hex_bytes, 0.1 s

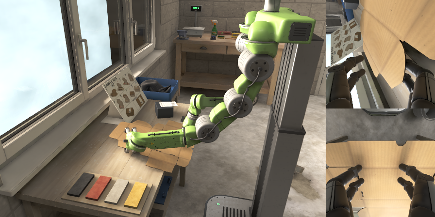R 115 803 1291, -30 95 7, -23 0 -97, 84, tips 18 -50 147, 18 50 147, -18 49 147, -18 -50 147. L -181 762 1209, -30 48 83, 0 87 -50, 77, tips 18 46 147, 18 -47 147, -18 -45 147, -18 46 147. Base. Camera 822, 0 43 90, 100 0 0

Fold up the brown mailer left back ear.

70B7F3829800800800560800800800800800800800800800800800800800800800800800800642800800800800800800800800800800800800800800800
